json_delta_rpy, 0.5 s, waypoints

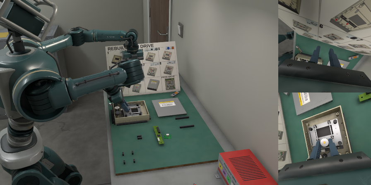R 451 -6 64, 46 -2 -89, -34 -93 -16, 27. L 598 181 159, 0 0 -100, 97 -26 0, 30. Base. Camera -37 -1064 762, 42 78 -47, 87 -49 -3

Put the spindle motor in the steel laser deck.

{"right": {"position": {"x": -0.4, "y": -0.5, "z": -6.2}, "rotation": {"roll": 0.7, "pitch": -0.4, "yaw": 0.0}, "grip": 0.18}, "left": {"position": {"x": -0.1, "y": 0.2, "z": -0.2}}, "base": {"forward": 0.0, "left": 0.1, "turn_left": 0.0}}
